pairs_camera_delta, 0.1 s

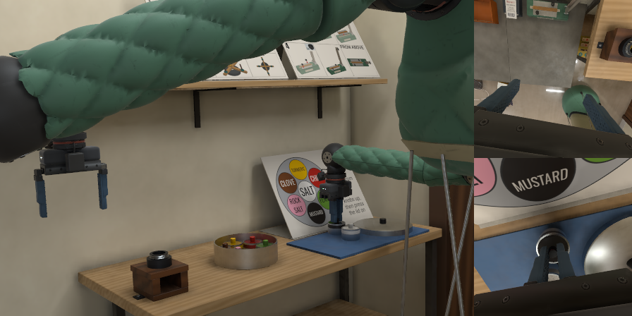R 332 201 1850, 4 99 11, 78 -10 62, 15. L -333 100 1131, 4 99 11, 86 -9 51, 110. Base. Camera 1295, -4 -99 -11

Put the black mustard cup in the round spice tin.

R: position x=-2 y=-28 z=-3 rotation rx=+0.1 ry=+0.0 rz=+0.1 grip=-15 | L: position x=+0 y=+0 z=+0 rotation rx=-0.1 ry=+0.0 rz=+0.0 | base forward=+0 left=+0 turn_left=+0.0
